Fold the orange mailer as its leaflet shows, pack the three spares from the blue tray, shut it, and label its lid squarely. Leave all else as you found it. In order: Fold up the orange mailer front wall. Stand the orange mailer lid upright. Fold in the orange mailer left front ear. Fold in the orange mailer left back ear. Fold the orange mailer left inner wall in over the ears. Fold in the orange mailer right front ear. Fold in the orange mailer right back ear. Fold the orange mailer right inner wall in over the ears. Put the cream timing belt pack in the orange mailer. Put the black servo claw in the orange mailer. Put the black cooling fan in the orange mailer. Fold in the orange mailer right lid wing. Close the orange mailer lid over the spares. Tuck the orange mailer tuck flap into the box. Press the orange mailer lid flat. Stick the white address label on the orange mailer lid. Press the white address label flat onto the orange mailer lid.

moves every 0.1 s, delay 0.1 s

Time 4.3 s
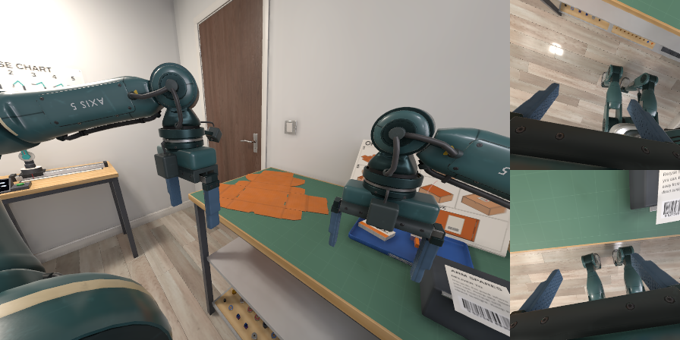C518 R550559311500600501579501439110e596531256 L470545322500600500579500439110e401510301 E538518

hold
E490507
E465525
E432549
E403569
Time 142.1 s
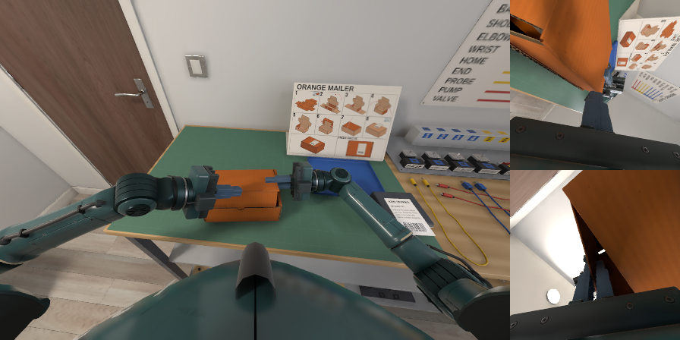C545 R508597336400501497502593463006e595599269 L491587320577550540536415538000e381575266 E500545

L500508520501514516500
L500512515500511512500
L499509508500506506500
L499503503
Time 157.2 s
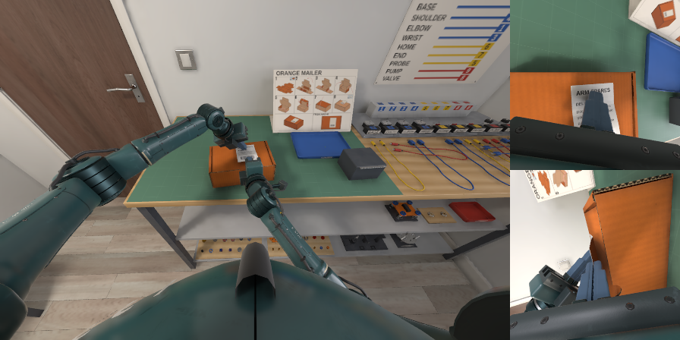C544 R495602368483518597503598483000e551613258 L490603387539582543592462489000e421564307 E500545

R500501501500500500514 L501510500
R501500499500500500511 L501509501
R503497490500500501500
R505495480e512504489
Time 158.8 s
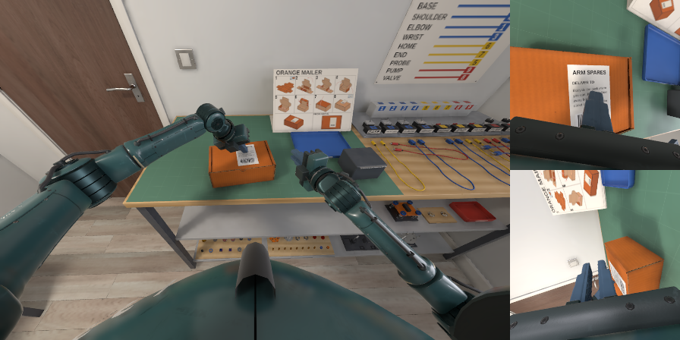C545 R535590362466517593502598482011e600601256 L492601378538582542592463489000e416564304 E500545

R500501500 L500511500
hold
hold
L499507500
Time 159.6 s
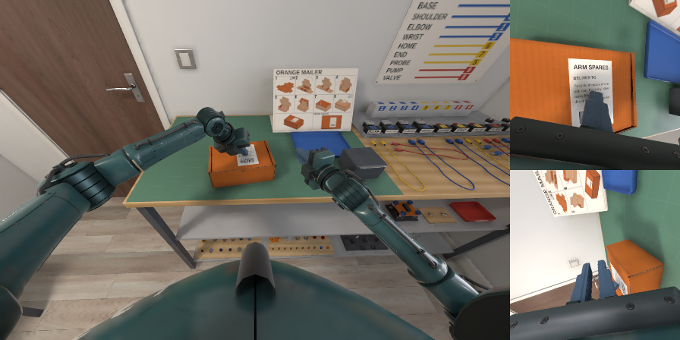C545 R537589362466517592502598482011e602600255 L492602377538583542592463489000e416564304 E500545

L503501480
L504506482
L502512489
L501515496
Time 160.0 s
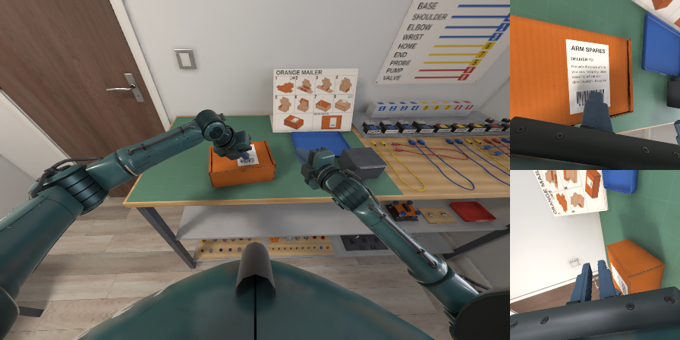C545 R537589362466517592502598483011e602600256 L493601370538582542592463489000e412566302 E500545

L500511500
hold
hold
L500507500
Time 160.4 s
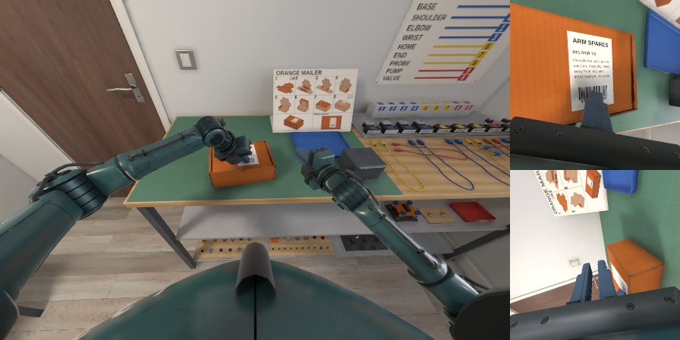C544 R537589362466517592502598483011e602600256 L493603368539582543592462489000e412567301 E500545

L500500500e500495502
L500494500
L500493500
hold
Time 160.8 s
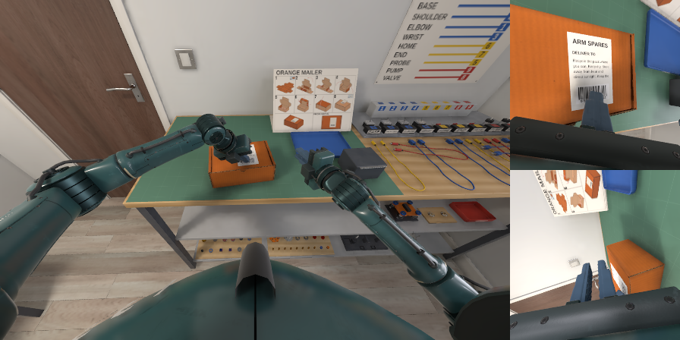C545 R537589362466517592502598482011e602600255 L493602368538583542592463489000e412566301 E500545

hold
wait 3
R499500500
hold
hold
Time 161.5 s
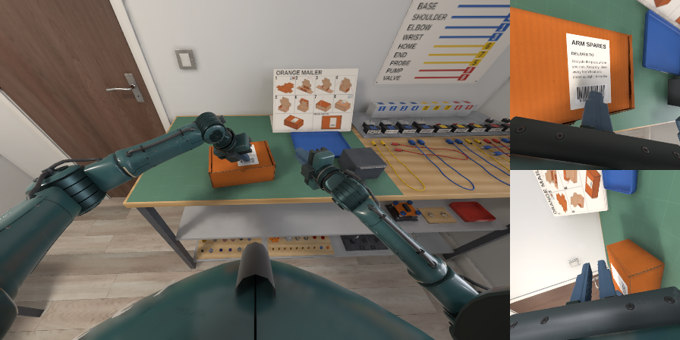C545 R536589362466517592502598482011e602600256 L493601368538583542592463489000e412565302 E500545

hold
R500499500500500500540 L500486500500500500540
R500499500500500500540 L498472500500500500540
R500500499500500500540 L489467499500500500540
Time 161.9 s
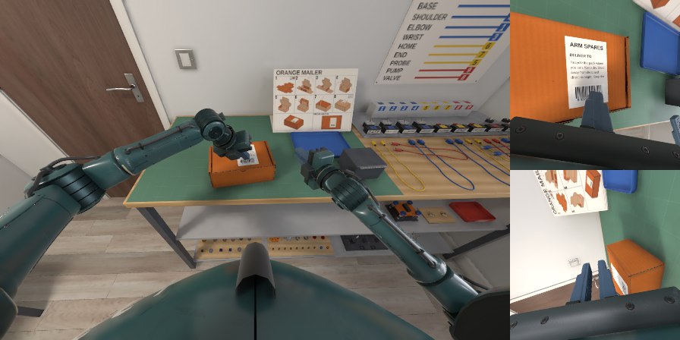C545 R536589362466517592502598482012e602600256 L494599368538583542592463489000e412564302 E500545

R500501500500500500539 L479469497500500500540
R500500500 L467473495500500500540
L459477494500500500535
L456479493
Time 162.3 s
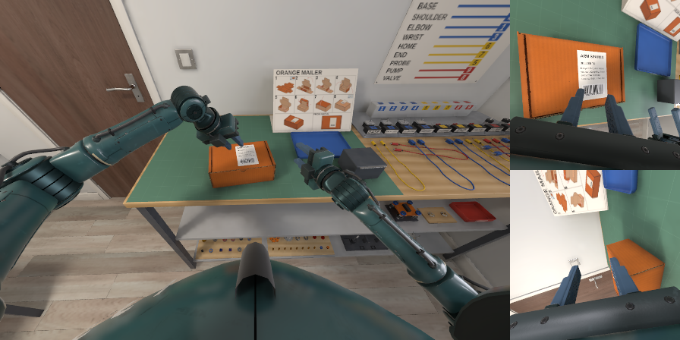C545 R536589362466517592502598483052e601600256 L482584366538582542592463489039e405559300 E500545

L457480492e469487480
L461482493
L469485495
L483492497
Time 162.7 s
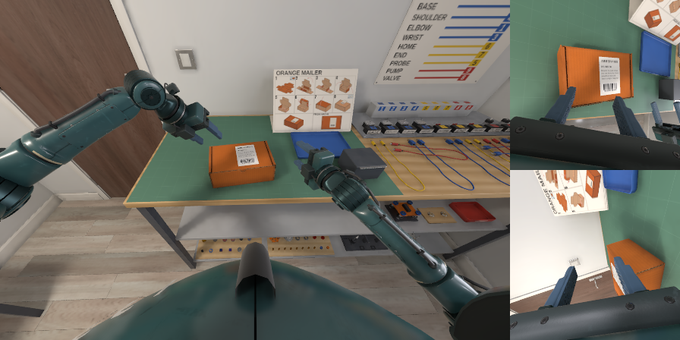C545 R536589362466517592502598483060e602600256 L464576363538582542592463489061e392554292 E500545

L495498499
hold
hold
hold
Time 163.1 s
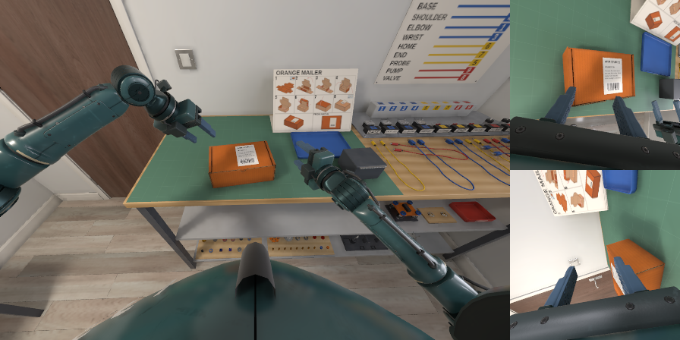C545 R536589362466517592502598482060e602600255 L462575362538582542592463489061e389553290 E500545

hold
hold
hold
hold
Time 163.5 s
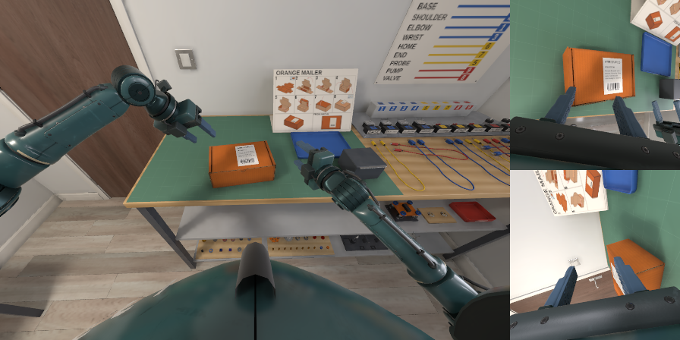C545 R536589362466517592502598482060e602600255 L462575362538582542592463489061e389553290 E500545

hold
hold
hold
hold
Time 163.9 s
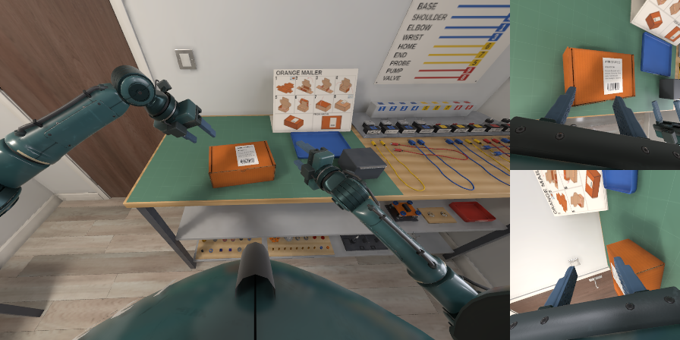C545 R536589362466517592502598482060e602600255 L462575362538582542592463489061e389553290 E500545

done
